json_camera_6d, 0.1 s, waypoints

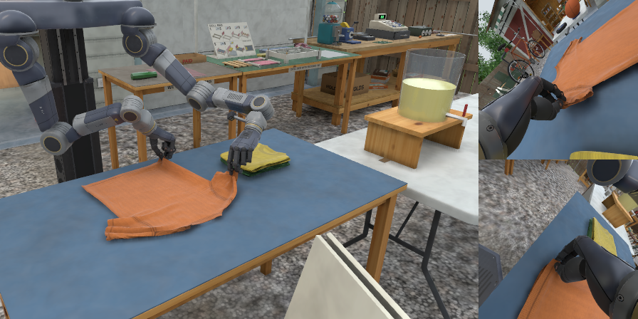R -278 -7 1487, -3 91 41, 73 -26 63, 0, tips 14 48 120, 17 58 125, 1 53 122, -10 43 56, -22 42 51. L -7 38 1333, -10 98 16, 46 -10 88, 0, tips 19 -53 119, 28 -59 126, 5 -42 118, -10 -43 56, -22 -41 51. Base. Camera 639, 3 -91 -41
{"right": {"position": [-0.278, -0.007, 1.487], "rotation": [-0.684, -0.318, 0.656, 0.729, -0.258, 0.635], "gripper": 0.000, "thumb": [0.014, 0.048, 0.120], "index": [0.017, 0.058, 0.125], "middle": [0.001, 0.053, 0.122], "ring": [-0.010, 0.043, 0.056], "little": [-0.022, 0.042, 0.051]}, "left": {"position": [-0.007, 0.038, 1.333], "rotation": [-0.883, -0.160, 0.441, 0.459, -0.099, 0.883], "gripper": 0.000, "thumb": [0.019, -0.053, 0.119], "index": [0.028, -0.059, 0.126], "middle": [0.005, -0.042, 0.118], "ring": [-0.010, -0.043, 0.056], "little": [-0.022, -0.041, 0.051]}, "base": [0.000, 0.000, 0.000]}

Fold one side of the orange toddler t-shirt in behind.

{"right": {"position": [-0.282, -0.011, 1.480], "rotation": [-0.684, -0.311, 0.660, 0.729, -0.244, 0.640], "gripper": 0.000, "thumb": [0.021, 0.076, 0.103], "index": [0.020, 0.038, 0.116], "middle": [0.005, 0.041, 0.115], "ring": [-0.010, 0.044, 0.055], "little": [-0.021, 0.041, 0.052]}, "left": {"position": [-0.012, 0.024, 1.322], "rotation": [-0.889, -0.175, 0.422, 0.441, -0.084, 0.894], "gripper": 0.000, "thumb": [0.021, -0.078, 0.102], "index": [0.019, -0.036, 0.115], "middle": [0.005, -0.039, 0.115], "ring": [-0.010, -0.043, 0.056], "little": [-0.021, -0.041, 0.052]}, "base": [0.000, 0.000, 0.000]}
